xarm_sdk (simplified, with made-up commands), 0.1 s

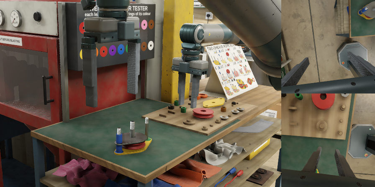R 514 -135 119, 1 0 -100, -99 13 -1, 45. L 408 418 282, 0 0 -100, 0 -100 0, 128. Base. Camera -68 985 474, 56 -79 -25, -81 -58 2
right.set_servo_cartesian([513.7, -135.4, 119.2, -179.2, 0.2, -97.4])
right.set_gripper_position(296)
left.set_servo_cartesian([408.5, 418.3, 282.2, 179.8, 0.1, 0.0])
left.set_gripper_position(850)
base.move(0.0, 0.0, 0.0)

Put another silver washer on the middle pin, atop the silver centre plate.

right.set_servo_cartesian([490.0, -218.3, 118.5, -179.7, -0.3, -97.5])
left.set_servo_cartesian([408.5, 418.1, 282.4, 180.0, 0.0, 0.0])
base.move(0.0, -0.1, 0.0)
